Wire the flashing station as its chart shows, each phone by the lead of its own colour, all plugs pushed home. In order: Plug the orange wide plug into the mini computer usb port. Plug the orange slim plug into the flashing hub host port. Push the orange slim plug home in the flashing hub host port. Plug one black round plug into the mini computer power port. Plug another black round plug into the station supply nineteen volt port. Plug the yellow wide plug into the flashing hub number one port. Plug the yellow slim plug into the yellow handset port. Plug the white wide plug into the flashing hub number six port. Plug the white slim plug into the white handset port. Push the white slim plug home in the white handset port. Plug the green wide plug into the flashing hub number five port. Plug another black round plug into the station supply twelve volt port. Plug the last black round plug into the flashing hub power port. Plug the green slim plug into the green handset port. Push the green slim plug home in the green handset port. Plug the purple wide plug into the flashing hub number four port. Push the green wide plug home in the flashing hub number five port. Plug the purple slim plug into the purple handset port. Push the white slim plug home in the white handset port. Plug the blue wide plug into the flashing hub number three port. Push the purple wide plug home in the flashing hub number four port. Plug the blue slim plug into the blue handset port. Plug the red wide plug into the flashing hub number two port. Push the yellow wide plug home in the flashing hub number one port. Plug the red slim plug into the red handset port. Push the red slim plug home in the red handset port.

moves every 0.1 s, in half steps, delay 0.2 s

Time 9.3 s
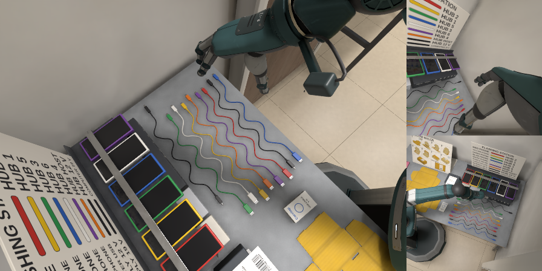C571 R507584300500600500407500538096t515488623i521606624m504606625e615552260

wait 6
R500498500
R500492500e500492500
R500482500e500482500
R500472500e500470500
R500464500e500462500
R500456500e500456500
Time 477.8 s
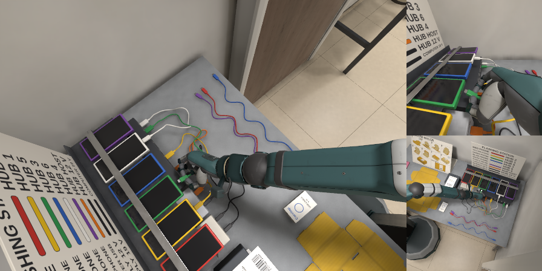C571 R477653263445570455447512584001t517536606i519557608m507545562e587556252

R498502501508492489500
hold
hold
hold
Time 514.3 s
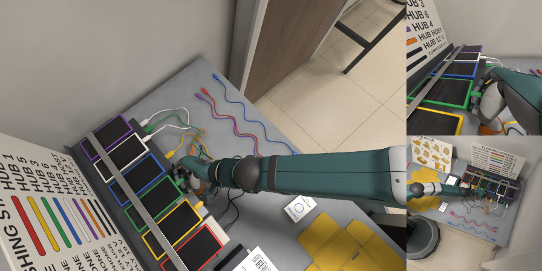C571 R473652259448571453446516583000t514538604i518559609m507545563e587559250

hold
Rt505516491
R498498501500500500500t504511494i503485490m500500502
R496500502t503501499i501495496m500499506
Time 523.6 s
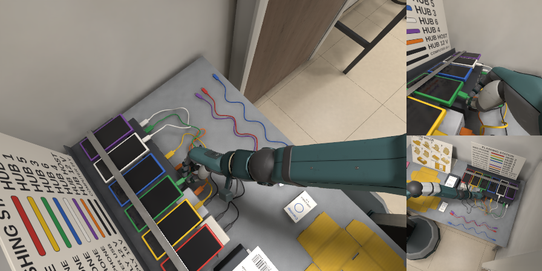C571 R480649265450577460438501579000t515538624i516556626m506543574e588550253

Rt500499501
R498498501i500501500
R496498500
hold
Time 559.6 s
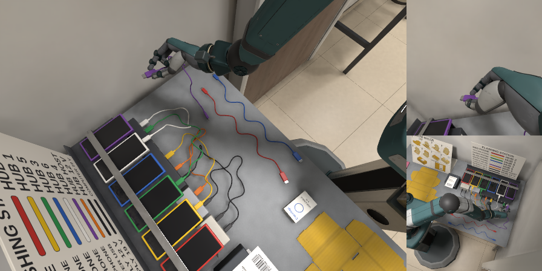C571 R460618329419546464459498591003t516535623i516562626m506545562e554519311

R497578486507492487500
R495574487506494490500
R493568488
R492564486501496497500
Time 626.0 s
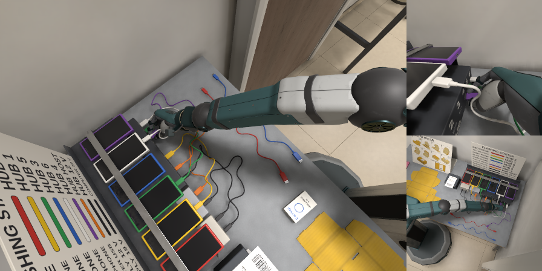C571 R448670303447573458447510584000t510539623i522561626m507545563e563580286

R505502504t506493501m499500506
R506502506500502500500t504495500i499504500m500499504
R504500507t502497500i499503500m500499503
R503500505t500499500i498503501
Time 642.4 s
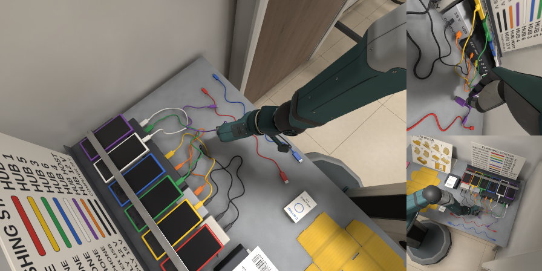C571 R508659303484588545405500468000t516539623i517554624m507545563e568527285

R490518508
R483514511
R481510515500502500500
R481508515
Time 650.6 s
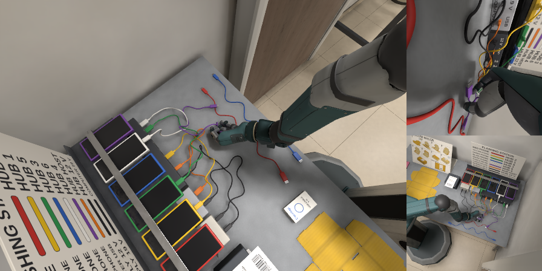C571 R502677312458560568415500447012t515527624i515567625m506542573e562555289

hold
hold
R504498495
R509498491500498500500
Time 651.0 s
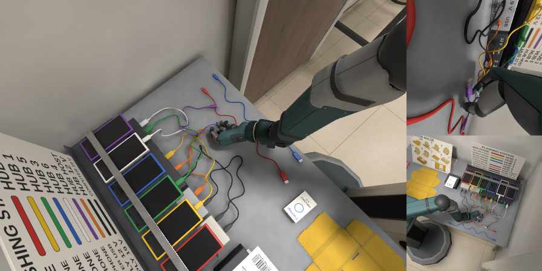C571 R502677312458560568415500447013t515527624i515567625m506543574e562555289

R509498488
R508500489
R508500489500498500500
R508500489
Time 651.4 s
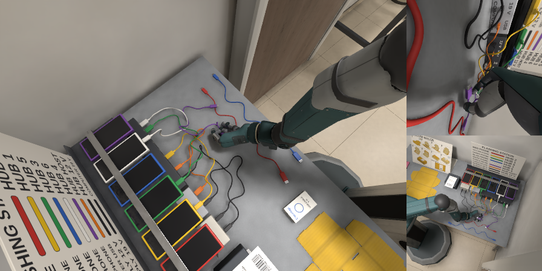C571 R503677310458560568415500447013t515527624i515567625m506543574e562555289

R504500491
hold
R500500500
hold
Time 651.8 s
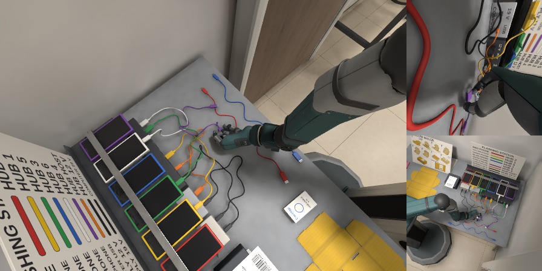C571 R504677308457560567416500446013t515527624i515567625m506543574e562554288

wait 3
R503500496500500500500
R503500494
R505500493500498500500
R504502495
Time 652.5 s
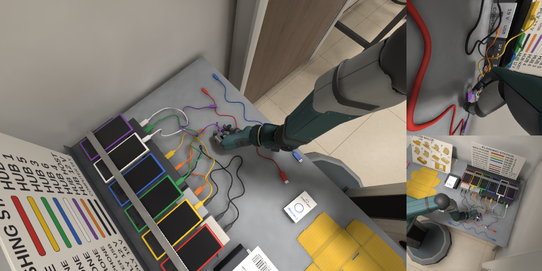C571 R505677308457560567416500446013t515527624i515567625m506543574e562554288

R503502496
hold
hold
hold
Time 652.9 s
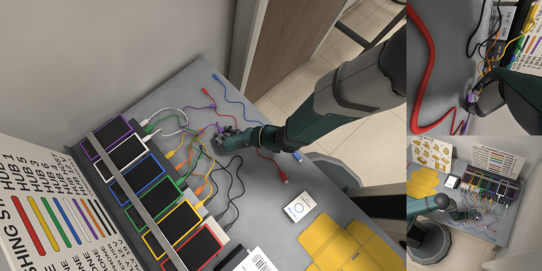C571 R505677307456560567416500445013t515527624i515567625m506543574e562554287

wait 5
R500492500
R501486502
R504484503
R507488505500502500500
R511494508
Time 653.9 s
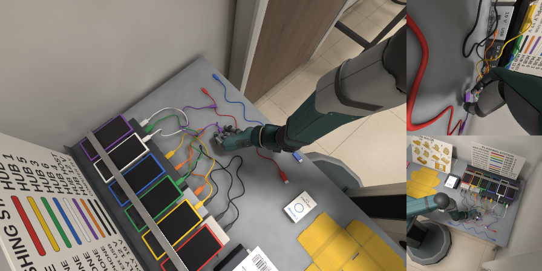C571 R505675307456560567416500445013t515527624i515567625m506543574e562553287

R514498508500502500500
R511502508
R506504506
R504508503
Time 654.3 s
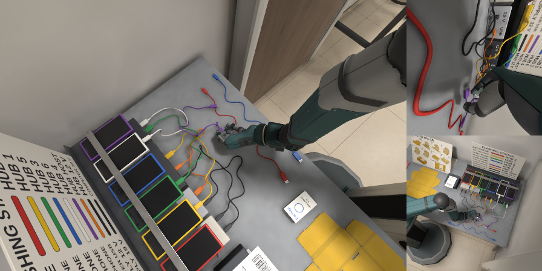C571 R507674308457560567416500446013t515527624i515567625m506543574e562551288

R500508500
R500506500
hold
hold
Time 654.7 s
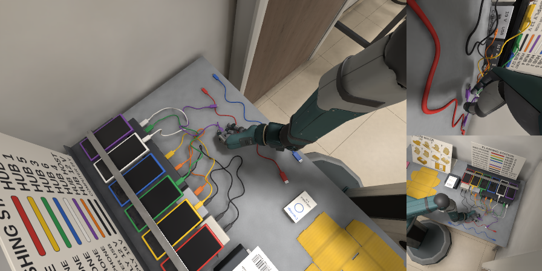C571 R508675309457560568416500446013t515527624i515567625m506543574e562553288

R499502498
R496502497
R494502497
R494502497
R493502495
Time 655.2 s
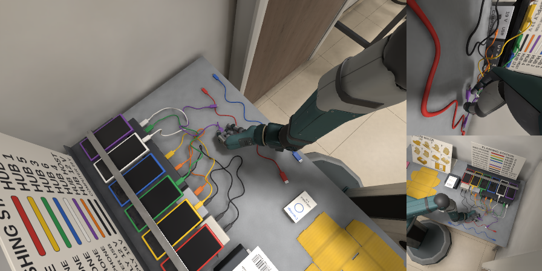C571 R507676308457560567416500446013t515527624i515567625m506543574e562553288

R493502495500498500500
R494502497
R494504497
R495504496
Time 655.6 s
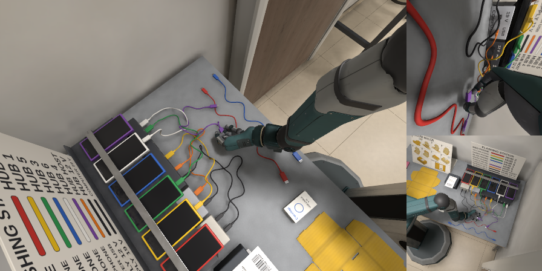C571 R506676308457560567416500446013t515527624i515567626m506543574e562554288

hold
hold
R500500500
hold
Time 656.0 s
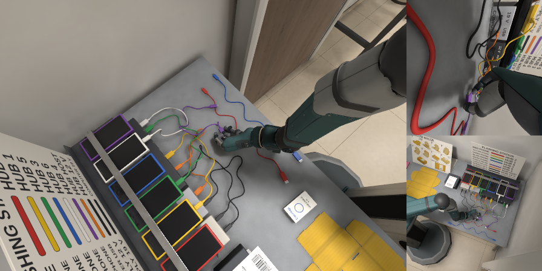C571 R505677307456560567416500445013t515527624i515567626m506543574e562554287

hold
hold
hold
R501502502
hold
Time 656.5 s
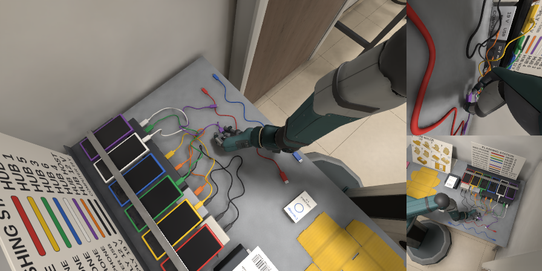C571 R505677307456560567416500445013t515527624i515567626m506543574e562555287

R502504504
R504504503t500504500i500495500
hold
Ri500494500
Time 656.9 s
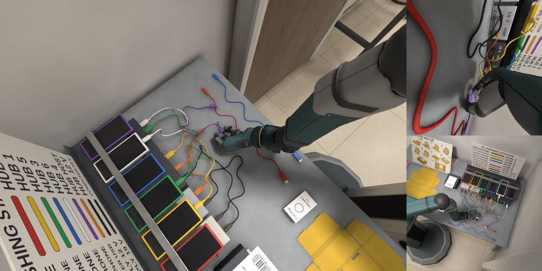C571 R505677307456560567416500445013t515527624i515567626m506543574e562555287

Rt501504500i501492499
Ri501492499
Rt500504500i501491499
Rt500504500i501492499
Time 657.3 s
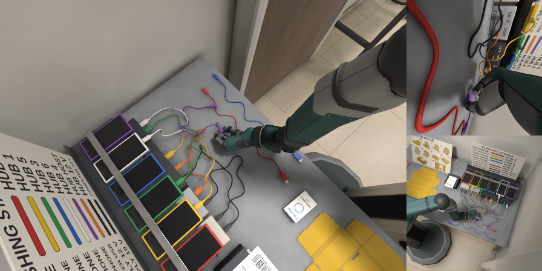C571 R505677307456560567416500445009t515530624i515565626m506543574e562555287

Rt500502500i501492499
Rt501502499i501493498
Rt501505498i502490497m500500497
hold
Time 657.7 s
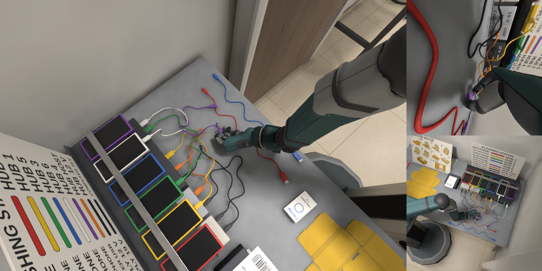C571 R505677307456560567416500445005t515533625i515562627m506543574e562555287

Rt501507498i502490497m500500497
Rm500500497
Rt500506499m500500497
Rm500500497
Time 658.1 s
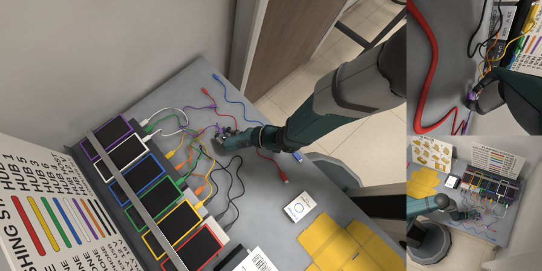C571 R505677307456560567416500445004t515533624i515560626m506544571e562555287

R501504502496502497500
R499502503483510489500m500500497
R497498504467518482500
R496498502458526477500
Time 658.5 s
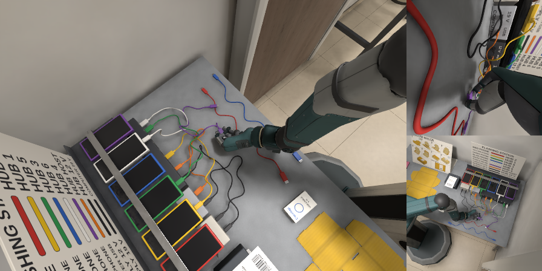C571 R505677307456560567416499446004t515533624i515560626m507544568e562555287

R495498503458530477500
R495500503457532480500
R495500503459534484500
R495502503461538487500
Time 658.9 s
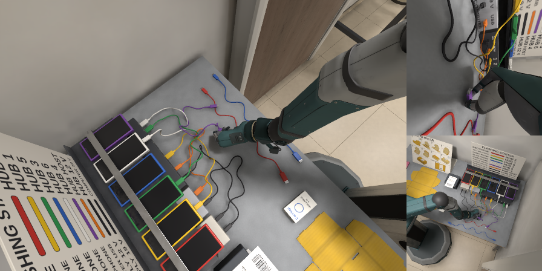C571 R505677307475580554408498460004t514533624i516560626m507544566e563547288

R493502504461540492500
R493502504463542495500t503507498i501493498m500501499
R493504504464542497500
R493504504465544499500
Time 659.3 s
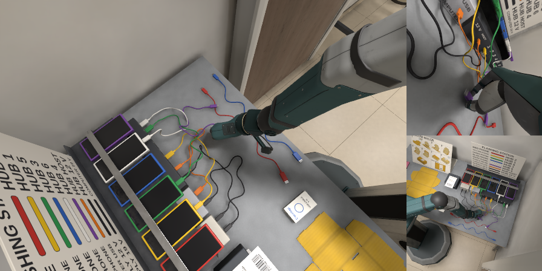C571 R504676307494594533401498486004t513532625i516558626m507544566e564543290

R494504506467544502500
R495504507469544506500
R496504509468546508500
R496504509469546510500
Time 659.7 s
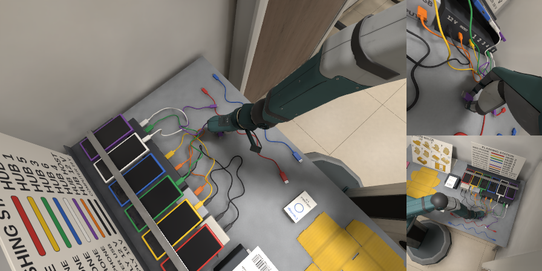C571 R503676307501599510401499516005t513530625i516557625m507545565e565543291

R499504510469546515500
R500506509470544516500
R503506510471544518500
R503508510472542520500
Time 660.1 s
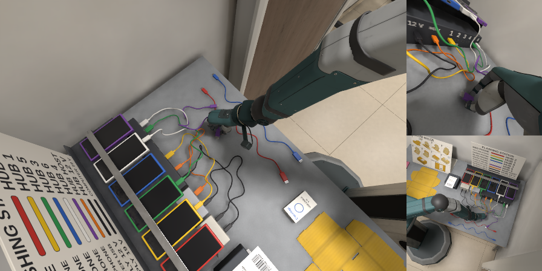C571 R502676308495600492409499542005t513531624i516558626m507545565e565544293

R505508509472542524500
R507510508472540529500
R507512508473538531500
R508514507474536535500
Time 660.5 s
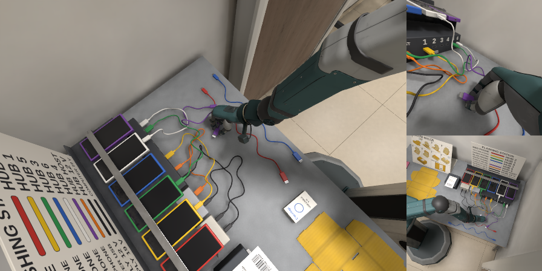C571 R501676309474593475429499570005t514531624i516558626m507545565e565546295

R508514507475532537500
R510516506476530540500
R510516506476526543500
R512518505478524547500
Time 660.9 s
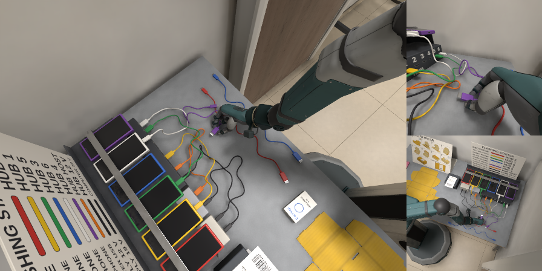C571 R501677310446579469449499586005t515532624i516559626m507545565e565552297

R510518506481520545500
R509518504487512530500
R506516503493506516500
R505514502497502504500
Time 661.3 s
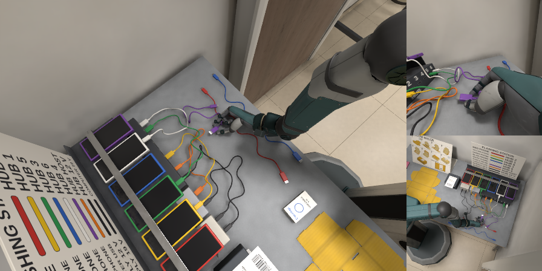C571 R502677311421553470464499593005t516532624i516559626m507545565e565565297

hold
hold
hold
Rt499512497i501487496m500499501
Rt500518495i503481493
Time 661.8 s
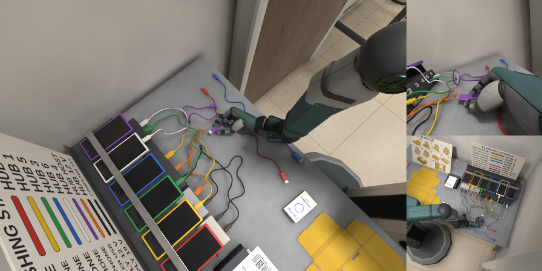C571 R502678311416546470466499594005t517531624i516559626m507545565e565569297

Rt500520494i503479492m500500499
hold
R503510501m500501498
Rt499520493
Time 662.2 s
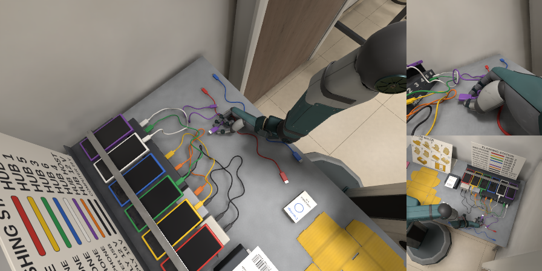C571 R502678311416546470466499594004t518532625i518558626m507544565e565569297

R503510501
R503504501
R503496501
R503490501
R504482500
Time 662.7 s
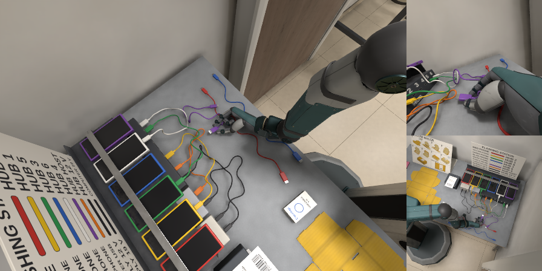C571 R502678311417546470466499594004t518533625i517558626m507545563e565569297

R503472501
R501468502t502514496i502484494m500500499
R500480500t501509498i501489497
hold
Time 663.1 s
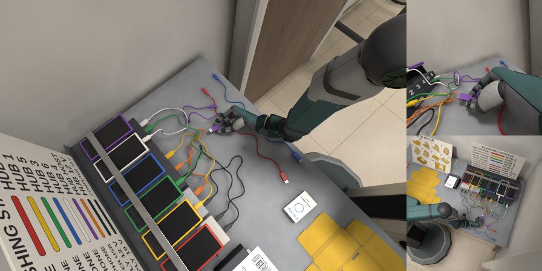C571 R502674311417547470466500594003t515533624i517558626m507545563e565565298

hold
Rt501511497i501488496
hold
hold
